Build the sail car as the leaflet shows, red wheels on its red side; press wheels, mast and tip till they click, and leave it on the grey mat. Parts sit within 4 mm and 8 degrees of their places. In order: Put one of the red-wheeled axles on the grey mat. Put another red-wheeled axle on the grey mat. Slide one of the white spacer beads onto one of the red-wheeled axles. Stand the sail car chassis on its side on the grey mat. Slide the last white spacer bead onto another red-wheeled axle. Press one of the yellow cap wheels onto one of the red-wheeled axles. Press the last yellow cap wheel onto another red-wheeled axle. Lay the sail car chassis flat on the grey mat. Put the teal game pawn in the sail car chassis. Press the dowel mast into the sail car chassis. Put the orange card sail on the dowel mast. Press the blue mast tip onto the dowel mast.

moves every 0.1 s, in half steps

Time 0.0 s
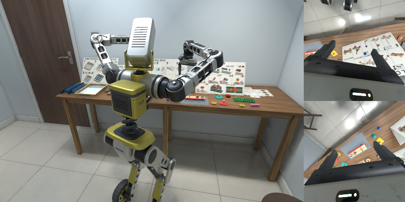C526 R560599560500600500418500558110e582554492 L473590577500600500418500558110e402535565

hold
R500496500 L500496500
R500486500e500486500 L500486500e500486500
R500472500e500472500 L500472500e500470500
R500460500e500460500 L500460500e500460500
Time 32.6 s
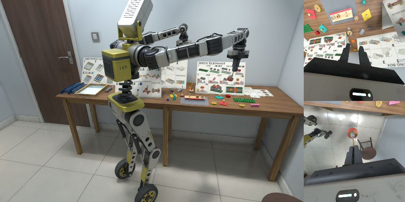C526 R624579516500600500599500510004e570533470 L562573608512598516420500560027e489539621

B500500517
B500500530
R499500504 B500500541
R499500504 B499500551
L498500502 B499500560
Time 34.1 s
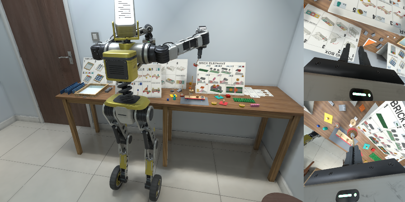C526 R593579618500600499573500568004e577533549 L488573654500598521400500500027e422540621

R502500498 B500500531
L502500498 B500500518
B500500507
R502502498 L504500499
hold
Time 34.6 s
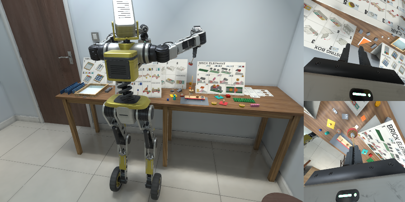C526 R587579627500600500569500572004e575533556 L480574655499598520400500494027e416540619

hold
R500500500
hold
hold
L471524505499478496500
L441548511497456493500
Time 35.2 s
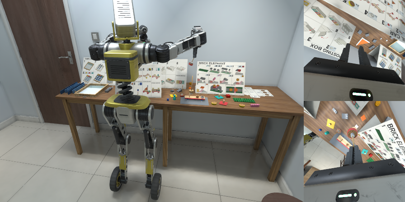C526 R587579626500600500569500572004e575533556 L476577656498598520402502482027e414541619

L422564514496446491500
L418566513494440489500
L418568515494438489500
L416568515496438489500
L416568515496438489500
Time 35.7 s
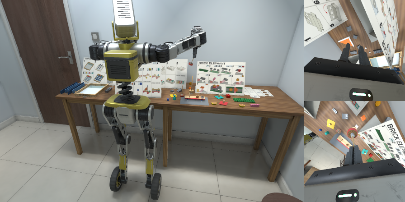C526 R587579627500600500569500572004e575533556 L453595660499599515427509432027e393553620

L416568515496436491500
L416568515495436493500
L416568515495438493500
L416568515495438493500
L418568515495436493500
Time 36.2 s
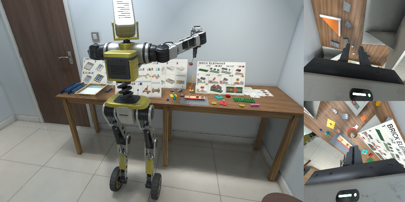C526 R587579627500600500569500572004e575533556 L430614664499600509479509403027e376562614

L418568515495436495500
L416568515495438495500
L416566515495438495500
L416566515496438497500
L418568515496438499500
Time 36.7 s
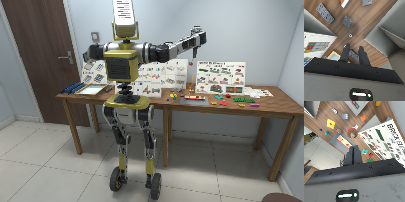C526 R587579627500600500569500572004e575533556 L407633668499600504538504408027e367569607

L418568515494438497500
L422568516496440497500
L430566514496448499500
L458556506498468500500
L483542503500486500500
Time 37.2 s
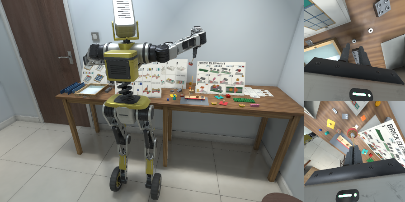C526 R587579627500600500569500572004e575533556 L390650671500600500574500433027e367575605

L496524501
hold
hold
hold
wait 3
L504522501
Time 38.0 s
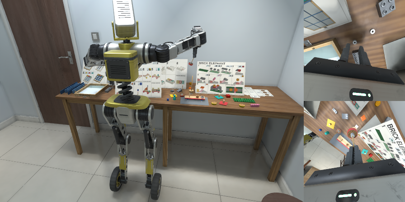C526 R587579627500600500569500572004e575533556 L390652671500600500575500433027e368576605

L506544501
L504546499
L502534500
L500520500
hold
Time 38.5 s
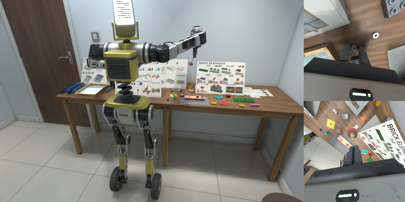C526 R587579627500600500569500572004e575533556 L391661671500600500575500433027e373581606

hold
L500498500500500500473
L500500500
hold
hold
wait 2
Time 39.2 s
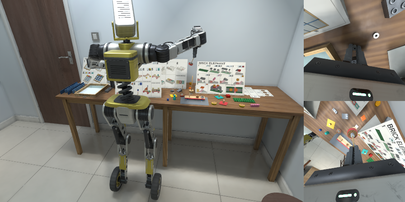C526 R587579627500600500569500572004e575533556 L391661671500600500575500433012e373581606

R484524477499488494500 L500466500
R470548452498476487500 L500436500
R461560436499470486500 L500432500
R458564433499468486500 L500452498
R454568432497468485500 L500478500
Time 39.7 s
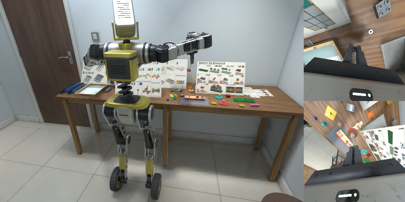C526 R579592614511599500552494585004e582537543 L391649671500600500575500433012e367575605

R454568432495468485500 L500494500
R454566432495466485500
R454566432493466484500
R456566431491468484500
R456568431491468484500e502514488
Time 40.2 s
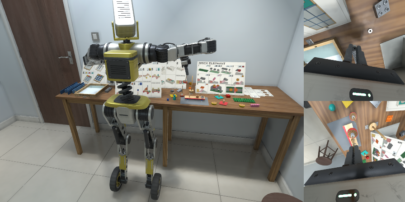C526 R567610596526596500522493597004e585544532 L391648671500600500575500433012e367575605

R456568433491468484500
R457568435491470484500
R464574444492474486500
R473576458494480489500
R484566477e494532523
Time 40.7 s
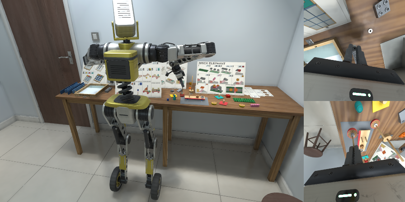C526 R558628581539592502498499600004e585549536 L391648671500600500575500433012e367575605

R493546493498496500500
R500524500
hold
R500500500
hold
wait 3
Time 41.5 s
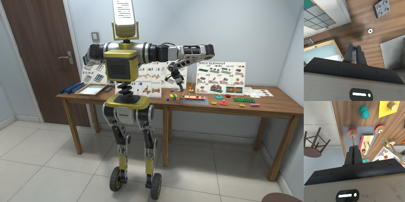C526 R556636579540592502494500600004e585552537 L391648671500600500575500433012e367575605

hold
hold
R500516498
R499532496
R501534496
R500526498
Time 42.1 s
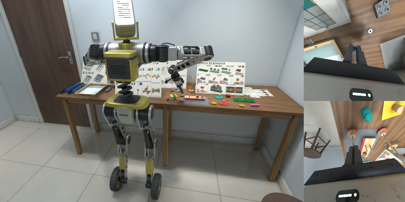C526 R556642578540592502495500600004e584554539 L391648671500600500575500433012e367575605

hold
hold
R500500500
hold
R500500500500500500518
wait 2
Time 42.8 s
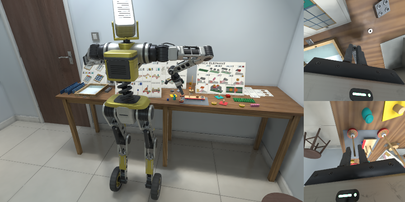C526 R556643578540592502494500600022e584555540 L391648671500600500575500433012e367575605

hold
R500494500
R500464500
R504436503500504500500
R521442510502524502500
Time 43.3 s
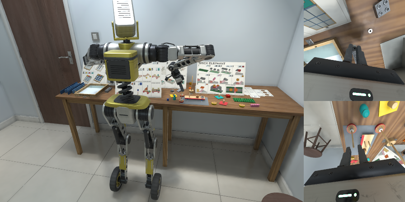C526 R557634579539592501498500600022e585553537 L391648671500600500575500433012e367575605

R541466520501546506500
R552486526500558510500
R554494526502560511510
R554498526501562508500
R556500527499562506500e499492518
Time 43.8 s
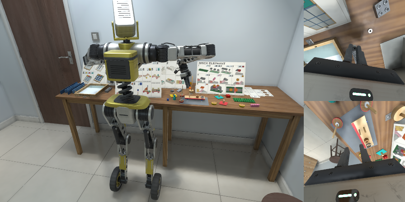C526 R571631585527595482551502586032e585551534 L391648671500600500575500433012e367575605

R556500529497562504500
R554498528496562501500
R554498528494562501500
R554498526492560499500
R550502526491560496500
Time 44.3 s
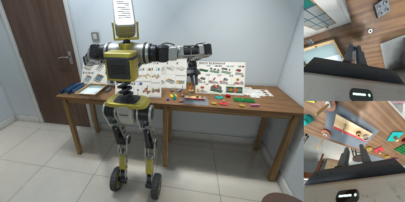C526 R586630593510593466590506543032e583551544 L391648671500600500575500433012e367575605

R547506523491562496500
R537518519489560494500
R526530513485558493500
R514548503483556491500
R503560492485550491500
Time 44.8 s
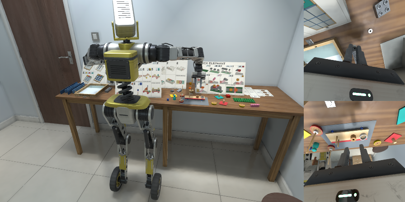C526 R592639596492588453599502488032e575559559 L391648671500600500575500433012e367575605

R499554486491530494500
R497538483
R500518490
R501506496
hold
hold
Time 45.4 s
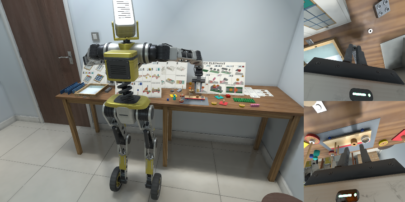C526 R592646594490587451598500480032e572566561 L391648671500600500575500433012e367575605

hold
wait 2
R498514491
R495528483
R496536479
R495534481
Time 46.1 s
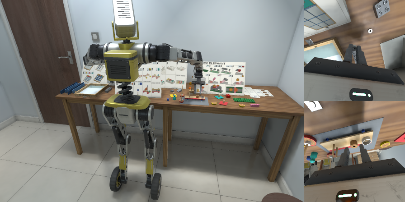C526 R591651591490587451598500480032e573567560 L391648671500600500575500433012e367575605

R497528483
R496522487
R499512494
R500504498
hold
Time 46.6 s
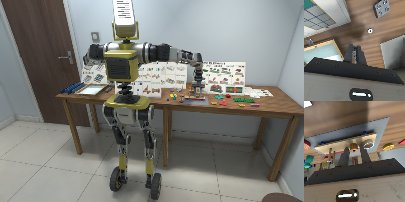C526 R591655588490587451598500480032e573569558 L391648671500600500575500433012e367575605

R500500500500500500468
hold
hold
hold
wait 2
R498464500502498502500
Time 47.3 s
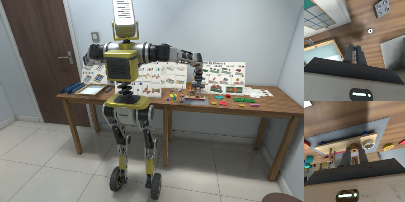C526 R591655588490587451598500480023e573569558 L391648671500600500575500433012e367575605

R496428501503496507500
R488418508512486521500
R479430512520476534500e525458462
R475450516527470542500e520476469
R472470517528468544500e512492480
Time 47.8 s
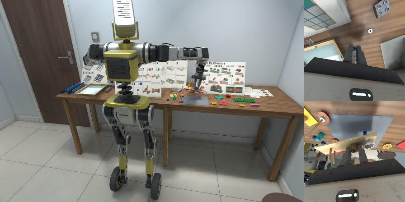C526 R586637591475589463596528502023e580559549 L391648671500600500575500433012e367575605

R472482517530468544500
R474484518533468543500
R475484516535468541500
R473484515537470539500
R472482517542470536500
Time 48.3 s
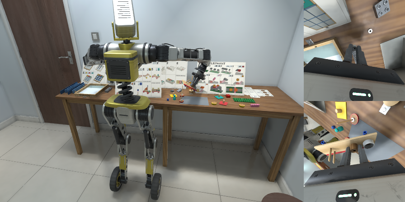C526 R579633595449584480573554542023e582560544 L391648671500600500575500433012e367575605

R474482518545470533500
R474482518545472531500
R475482516547474531500
R477482516550474528500
R476480518552476526500
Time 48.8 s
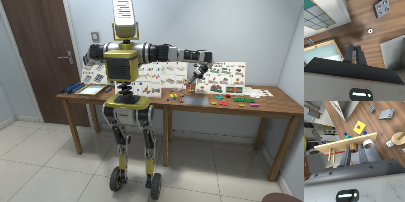C526 R572627600430571500542542580023e583562539 L391648671500600500575500433012e367575605

R476480518554478524500
R477482516555480522500
R477484516553482520500
R479488514550484517500
R486504510534488512500
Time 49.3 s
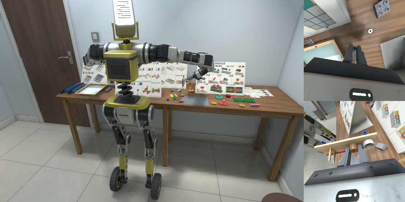C526 R566623604416552517522504597023e583566535 L391648671500600500575500433012e367575605

R491518504519494508500
R496516501
R500506500502500500500
hold
hold
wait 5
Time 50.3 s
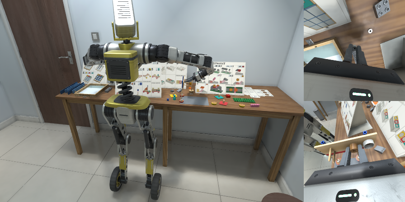C526 R565626605415549518520500598023e582569536 L391648671500600500575500433012e367575605

R495500481
R493500462500500498500
R493502462
R493504472
R496508487
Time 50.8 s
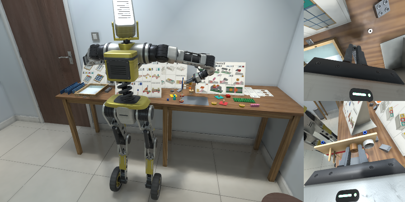C526 R564627597415550518521499598023e584566529 L391648671500600500575500433012e367575605

R501510496
R500512498
R498512500
R500510500
R500510500e499498506
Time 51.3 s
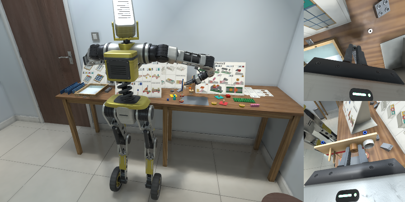C526 R564630597415550518520499598023e584568529 L391648671500600500575500433012e367575605

hold
hold
hold
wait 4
R502524500
R502548500
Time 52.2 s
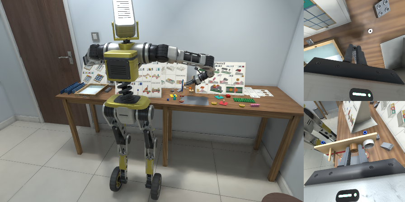C526 R564632597415550518520499598023e584568531 L391648671500600500575500433012e367575605

R498560500
R498558500
R500548500
R500538500
R500528500
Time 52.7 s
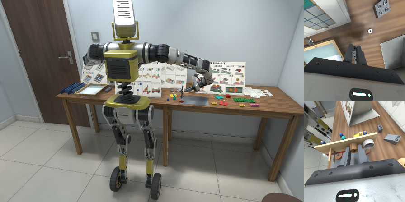C526 R564646597415549518520499598023e579577537 L391648671500600500575500433012e367575605

R500520500
R500510500
hold
hold
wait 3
R502500500500500500510
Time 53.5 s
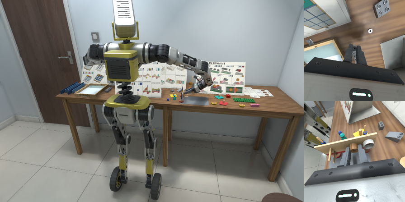C526 R563649597415550518520499598023e578579538 L391648671500600500575500433012e367575605

R502500500500500500508
hold
hold
R515490497 L500490500
R542474492498500498500 L500476500
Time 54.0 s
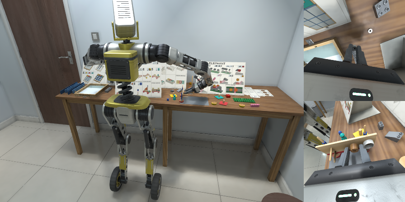C526 R565648597415550518520499598031e578578538 L391647671500600500575500433012e367575605

R555456498492506486500 L500468502
R548444513481516470500 L500474500
R540438524475524459496 L500484500
R536436527474528454500
R533436529474528452500
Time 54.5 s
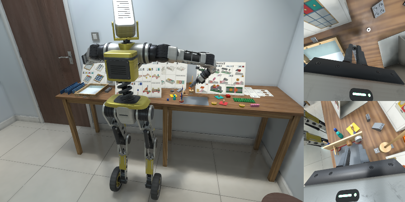C526 R577633600436574519536507593027e585563530 L391641671500600500575500433012e365573605

R535436529476530453500 L500500500
R535438529480530456500
R534440527482530456500
R529448522485526463500e501472514
R520462514489520473500
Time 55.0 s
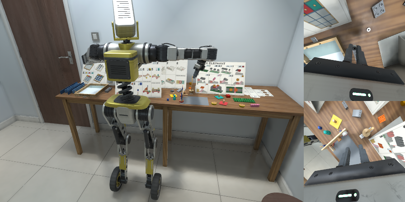C526 R586617608477596516562502579027e586553529 L391641671500600500575500433012e365572605

R513478508495512485500
R506492503497504493500
hold
hold
hold
B500500504
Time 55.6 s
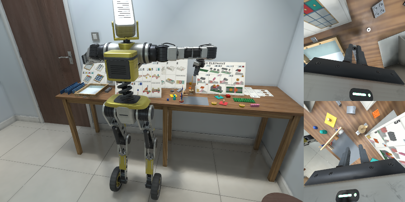C526 R588614609485598514566500575027e586552530 L391642671500600500575500433012e365572605

B500500511
B500500519
B500500527
R498500502 L498500500 B500500535
B500500543
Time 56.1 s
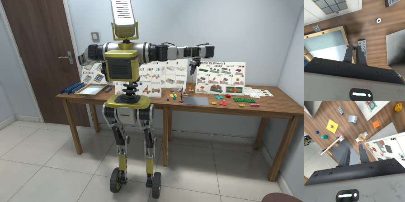C526 R580614619483598512560500580027e585552541 L379641665500600500580500440012e358572597

B500500549
B500500555
R500500502 L498500498 B500500561
B500500566
B500500571
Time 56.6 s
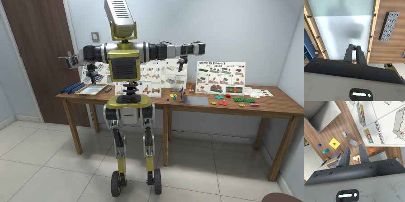C526 R556614644481598508541500591027e577552569 L349641645500600500591500458012e344572574

B500500575
B500500578
B500500580
B500500581
R498500500 B500500582
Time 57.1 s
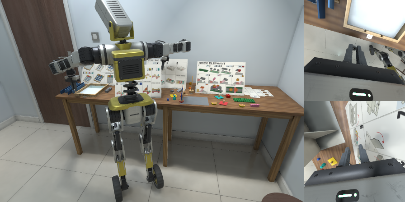C526 R515614668479598502512500599027e558552603 L317642608500600500599500487012e333572539

B500500582
B500500582
B500500580
B500500578
B500500575
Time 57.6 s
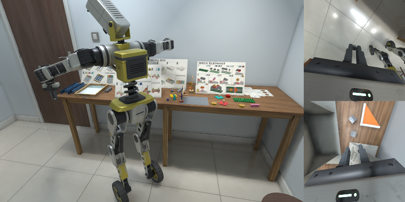C526 R467614679480598496481500598027e528552630 L297642562500600500598500518012e333572501

R502500500 B500500571
B500500566
B500500560
B500500555
B500500549
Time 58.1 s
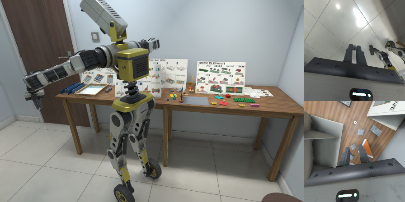C526 R428614678481598491458500591027e499552644 L292642522500600500591500541012e342572472

L500500502 B500500542
R502500500 B500500534
B500500527
R502500500 B500500519
R502500500 B500500511
